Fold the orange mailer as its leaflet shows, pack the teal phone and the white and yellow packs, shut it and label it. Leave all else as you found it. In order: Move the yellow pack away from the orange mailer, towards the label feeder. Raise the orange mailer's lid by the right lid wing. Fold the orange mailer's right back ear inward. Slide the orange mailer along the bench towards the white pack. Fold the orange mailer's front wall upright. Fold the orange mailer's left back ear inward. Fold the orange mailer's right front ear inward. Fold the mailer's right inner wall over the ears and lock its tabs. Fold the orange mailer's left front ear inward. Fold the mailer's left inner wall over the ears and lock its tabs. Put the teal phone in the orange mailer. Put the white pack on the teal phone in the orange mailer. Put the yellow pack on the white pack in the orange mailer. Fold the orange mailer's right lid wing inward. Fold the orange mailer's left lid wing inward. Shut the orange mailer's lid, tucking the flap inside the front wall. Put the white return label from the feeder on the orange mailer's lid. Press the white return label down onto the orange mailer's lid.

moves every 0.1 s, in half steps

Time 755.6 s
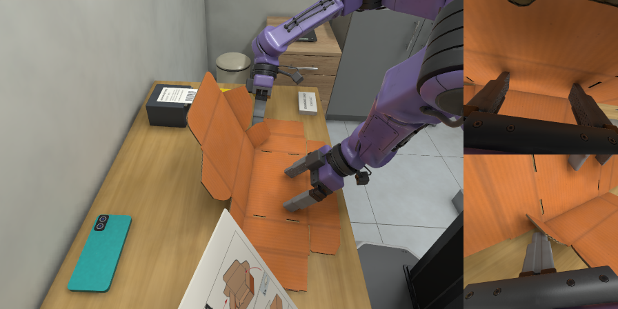C544 R520629412485581443488442420000e598561482 L536638365435576510485500401094e557529311

R518488430534510510500
R502496430534510510500
R486506434532508510500
R474514442526506510500
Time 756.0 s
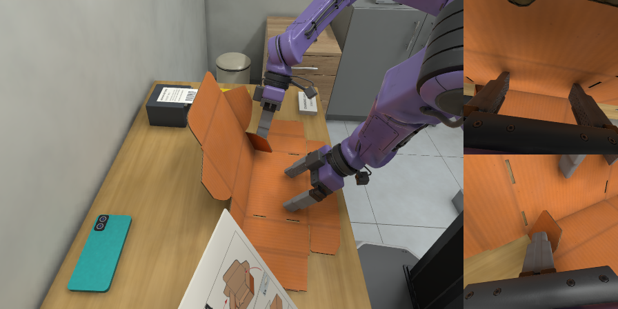C544 R521628400476589462487458410000e592550476 L536638365435576510485500401094e557529312

R464524450
R458530460506502502500e458514448
R460532474e470528464
R470526486
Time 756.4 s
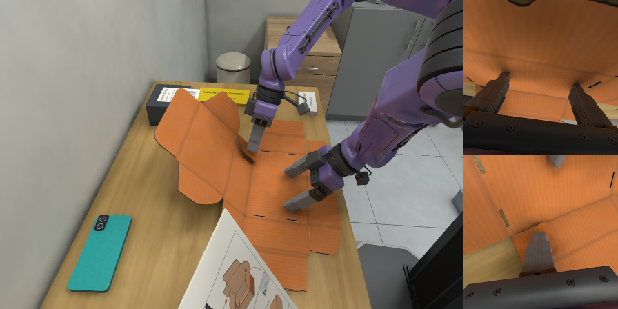C544 R514632393474591467486463408000e584550466 L536638365435576510485500401094e557529312

R480516494500500500500
R492508498
R502494502
R512478504
